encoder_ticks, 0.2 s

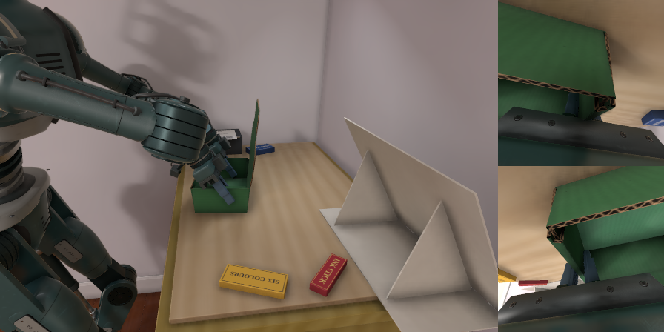R joints 71 14 -105 98 -143 85 -69, 468 -32 837, 52 -15 -84, 27 96 0, 12. L joints 49 44 -75 100 34 -57 49, 522 169 817, 53 -14 -84, 27 96 0, 9. Torso joints 427. Base. Camera 321 -760 1237, 24 89 -39, 96 -27 0
2861,2211,854,3165,420,3013,1260,12,2602,2549,1192,3189,2436,1403,2603,9,427,0,0,2048

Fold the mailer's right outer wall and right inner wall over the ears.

2861,2210,854,3165,421,3014,1260,12,2601,2550,1193,3191,2435,1403,2603,8,427,0,0,2048
